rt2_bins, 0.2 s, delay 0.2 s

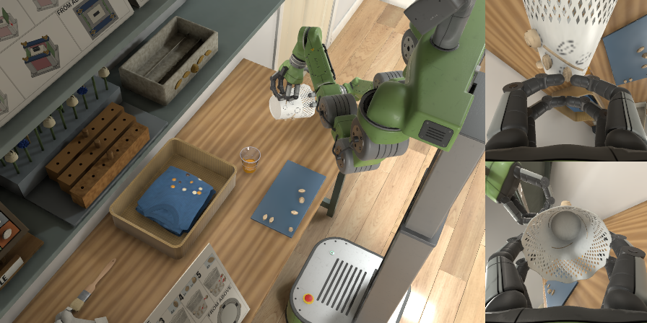R 437 -246 162, 57 81 14, 63 -32 -71, 112, tips 18 -64 147, 18 64 147, -18 64 147, -18 -62 147. L 498 -152 237, 23 26 -94, -83 55 -5, 7, tips 18 13 131, 18 -10 131, -18 -6 129, -18 6 130. Base. Camera -22 1138 1606, 28 -55 -78, -87 -49 3

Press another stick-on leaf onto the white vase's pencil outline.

0 128 128 128 128 128 128 59 128 128 128 128 128 128 128 128 128 128 128 128 129 128 128 128 129 126 255 128 128 128 128 128 128 128 128 128 128 128 128 128 128 128
